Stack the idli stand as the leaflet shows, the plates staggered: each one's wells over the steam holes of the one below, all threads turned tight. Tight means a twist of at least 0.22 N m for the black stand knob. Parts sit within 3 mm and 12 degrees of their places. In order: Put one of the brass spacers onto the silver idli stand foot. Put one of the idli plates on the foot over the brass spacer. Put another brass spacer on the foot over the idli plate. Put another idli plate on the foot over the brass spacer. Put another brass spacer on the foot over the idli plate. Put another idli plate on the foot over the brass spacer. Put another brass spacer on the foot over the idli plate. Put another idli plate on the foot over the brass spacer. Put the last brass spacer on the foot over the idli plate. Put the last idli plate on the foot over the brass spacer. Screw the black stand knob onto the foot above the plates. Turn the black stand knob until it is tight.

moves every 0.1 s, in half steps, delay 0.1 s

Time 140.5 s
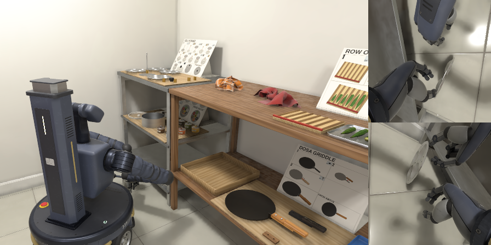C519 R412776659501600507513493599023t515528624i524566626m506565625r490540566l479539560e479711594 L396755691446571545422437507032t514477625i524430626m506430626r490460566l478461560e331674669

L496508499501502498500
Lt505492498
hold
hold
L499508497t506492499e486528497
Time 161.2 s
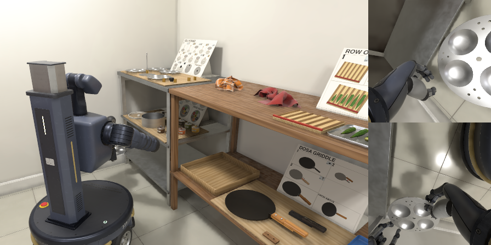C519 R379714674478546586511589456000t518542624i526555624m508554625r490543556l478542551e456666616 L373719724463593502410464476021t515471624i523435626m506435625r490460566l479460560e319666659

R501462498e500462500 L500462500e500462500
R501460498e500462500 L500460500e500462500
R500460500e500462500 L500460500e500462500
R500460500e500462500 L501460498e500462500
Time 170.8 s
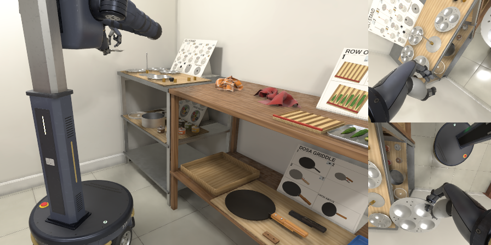C519 R387531659498547588500588453000t515542623i523555624m506554624r490543556l478542551e460502622 L375526740463593502410464476021t515471624i523435626m506435625r490460566l479460560e333487669

hold
hold
R498498499e503468508
Rt499532483e508432514
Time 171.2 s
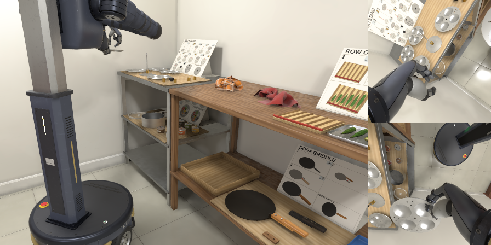C519 R387531659498547588500588453000t515542623i523555624m506554624r490543556l478542551e460502622 L375526740462593502410464476021t515471624i523435626m506435625r490460566l479460560e334487669

R500498500502502501500e510420512
Re507422509
Re502420507
Re496420505 Le500500500
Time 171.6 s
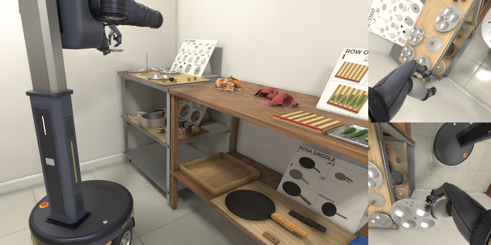C519 R387531659499546589499589454000t515541624i523554624m506554624r490543556l478542551e462486625 L375526740462593502410464476021t515471624i523435626m506435625r490460566l479460560e334487669

Re493420502
Rt501533481i497486493e487422499
Re490446498
hold
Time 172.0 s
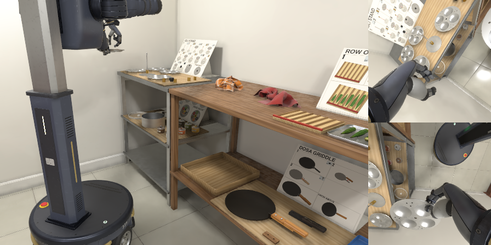C519 R387531659499546589499589454000t515541624i523554624m506554624r490543556l478542551e460468626 L375526740462593502410464476021t515471624i523435626m506435625r490460566l479460560e334487669

L501500498
hold
hold
hold
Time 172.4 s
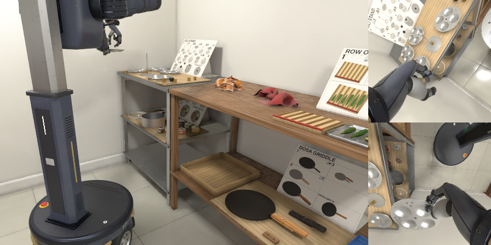C519 R387531659498546589499589454000t515542624i523554624m506554624r490543556l478542551e460466625 L375526740462593502410464476021t515471624i523435626m506435625r490460566l479460560e334487669

hold
L504498500501502496500
L513498499501506492500
L520500499502510490500
L526498499504512489500
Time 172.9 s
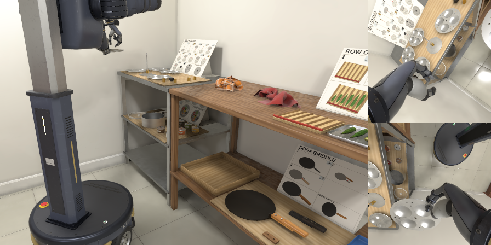C519 R387531659498546589499589453000t515542624i523554624m506554624r490543556l478542551e460466625 L376526740465594503408467478021t515471624i523435626m506435625r490460566l479460560e333488669

L535496498505514482500
L541494499506516479500e494506498
L545492496507518477500e490506498
L549490495508518473500e491508501
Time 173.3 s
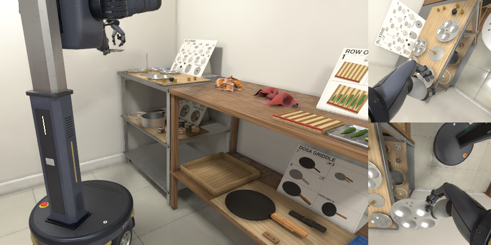C519 R387531659498546589499589453000t515542624i523554624m506554624r490543556l478542551e460466625 L384526740478597510403479487021t515471624i523435626m506435625r490460566l479460560e334489669

L556486494510520469500e491508501
L559480491511520466500e491512501
L562474490512520464500e492512499
L564468488511520459500e490508498
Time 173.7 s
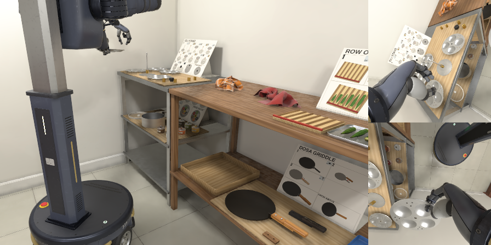C519 R387531659498547589499589453000t515542624i523554624m506554624r490543556l478542551e460466625 L397523739502598518400502501021t515471624i523435626m506435625r490460566l479460560e332491669

L563462486512518458500e492514499
L561456487513514456500e490516498
L559452486514512452500e487516499
L554444487512510451500e489514496
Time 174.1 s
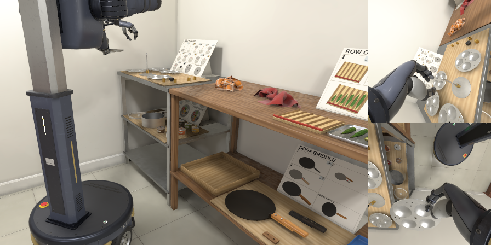C519 R387531659498547589499589453000t515542624i523554624m506554624r490543556l478542551e460466625 L413514737535590525407532516021t515471624i523435626m506435625r490460566l479460560e330493668

L548440486511506450500e489516496
L540440490509500450500e488520498
L532440495505494453500e491522496
L524442499503490454500e488518498
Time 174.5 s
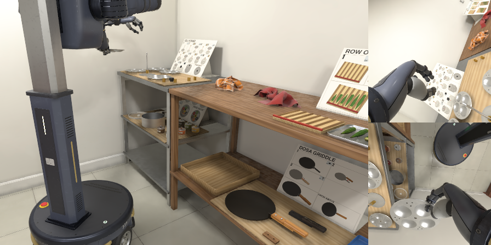C519 R387531659498547589499589453000t515542624i523554624m506554624r490543556l478542551e460466625 L425500734566568530425562524021t515471624i523435626m506435625r490460566l479460560e327496668

L516448504500488455500e489518496
L506456511496484460500e489516496
L501466515490480464500e487518495
L495478519486476469500e487522495
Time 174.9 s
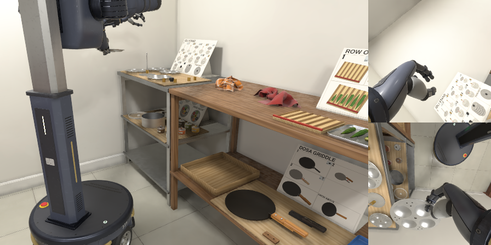C519 R387531659498546589499589454000t515542624i523554624m506554624r490543556l478542551e460466625 L429488736582544537447583517021t515471624i523435626m506435625r490460566l479460560e325500667

L491494522481474476500e488522493
L489510524476476480500e488518493
L489524524473476487500e488518493
L490540522470476495500e486518492
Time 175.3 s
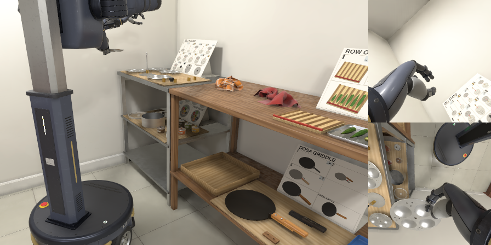C519 R387531659498546589499589453000t515542624i523554624m506554624r490543556l478542551e460466625 L428486741581534547463593496021t515471624i523435626m506435625r490460566l479460560e322504666

L489552517465478502500e489516496
L489562513464480510500e489512496
L491570507463482518500e493506497
L492574499464486527500e499506497
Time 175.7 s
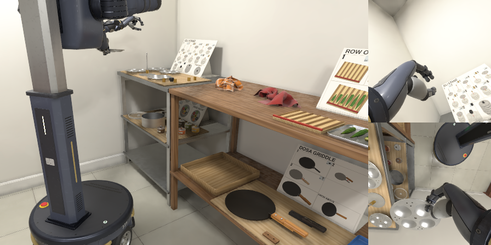C519 R387531659498547589499589453000t515542624i523554624m506554624r490543556l478542551e460466625 L425497745572548550465588467021t515471624i523435626m506435625r490460566l479460560e319507665

L490568492467490535500e500500500
L489556483472498540500e503492503
L488542476475504542500e507488505
L486528469478510541500e509486504
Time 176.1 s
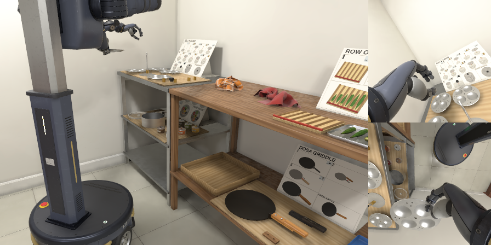C519 R387531659498547589499589453000t515542624i523554624m506554624r490543556l478542551e460466625 L422514744553575539449566444021t515471624i523435626m506435625r490460566l479460560e319507665

L485518466481516538500e510482506
L485512462484520537500e510482506
L484506459487522534500e510484506
L484500457488526530500e511486504
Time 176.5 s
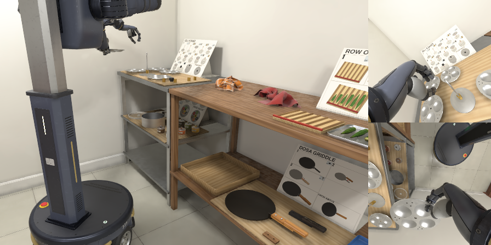C519 R387531659498547589499589453000t515542624i523554624m506554624r490543556l478542551e460466625 L418520735532592523427539443021t515471624i523435626m506435625r490460566l479460560e321504666

L484496457489528528500e513484505
L484492457489528524500e513484505
L484490457490528520500e511486504
L485490462491526518500e510488502
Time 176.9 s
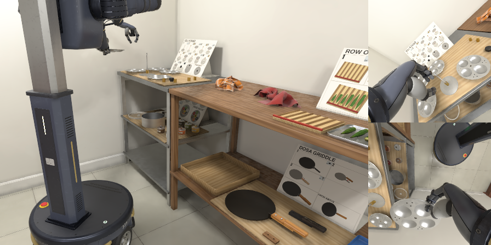C519 R387531659498546589499589453000t515542624i523554624m506554624r490543556l478542551e460466625 L413519726515598510411518458021t515471624i523435626m506435625r490460566l479460560e324501667

L486488465492524514500e509488504
Rt501533482i498486494m498480487 L486488469495524513500e507490503
L489490472496522511500
L492492477495516507500
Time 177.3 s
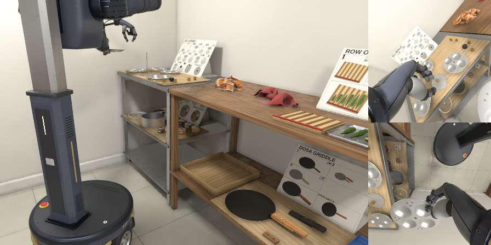C519 R387531659498547589499589453000t515541624i523554624m506554624r490543556l478542551e460466625 L410517717505600503403505476021t515471624i523435626m506435625r490460566l479460560e325499668

Ri496488495 L494492483496512505500
L494494489499510504500
L497496492499506502500
hold
